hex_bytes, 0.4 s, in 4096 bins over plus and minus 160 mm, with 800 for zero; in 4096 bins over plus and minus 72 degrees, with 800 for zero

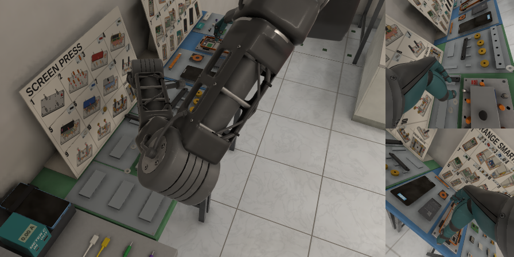R 160 710 1111, 0 100 0, -98 0 21, 96, tips 15 -12 123, 21 106 124, 4 106 125, -13 107 122. L -107 725 720, -1 98 -18, 21 -17 -96, 14, tips 15 -27 124, 15 -67 125, 6 -43 74, -10 -40 66. Base. Camera 801, 1 73 68, 100 -2 0

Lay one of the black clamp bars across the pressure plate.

8008008008008008000008008008008008008008008008008008008007225DE802792785AF6DB4800800800800800800800800800800800800800800800
